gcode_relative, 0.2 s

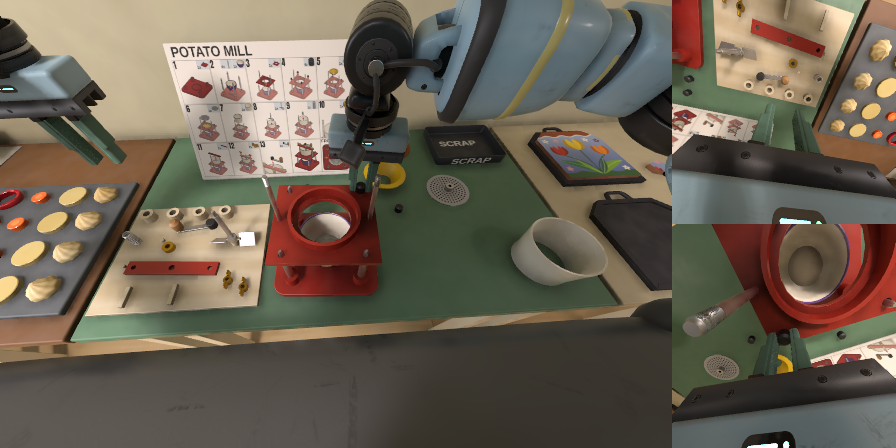R 482 -70 148, 1 0 -100, 17 99 0, 18. L 495 334 225, 0 -1 -100, 0 100 -1, 26. Base. Head -4 56. Camera 192 -5 453, 55 -4 -83, -7 -100 0

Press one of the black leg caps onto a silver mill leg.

T1 G91 G1 X0.1 Y0.1 Z-3.0 A0.0 B0.0 C0.0 S0.0
